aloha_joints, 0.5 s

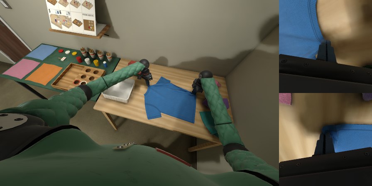R joints 20 26 -20 90 31 -100 -82, 760 -330 803, 0 0 -100, -98 -18 0, 3. L joints 39 26 -55 84 65 -88 2, 747 79 804, -22 -26 -94, 61 72 -34, 1. Torso joints 856. Base. Camera 133 15 1602, 53 13 -84, 23 -97 0
[0.681, 0.460, -0.962, 1.459, 1.140, -1.544, 0.041, 0.01, 0.355, 0.452, -0.351, 1.570, 0.534, -1.748, -1.431, 0.03, 0.856, 0.000, 0.000, 0.000]

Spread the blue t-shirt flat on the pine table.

[0.679, 0.459, -0.964, 1.473, 1.135, -1.547, 0.057, 0.16, 0.356, 0.452, -0.351, 1.569, 0.534, -1.748, -1.431, 0.00, 0.856, 0.000, 0.000, 0.000]
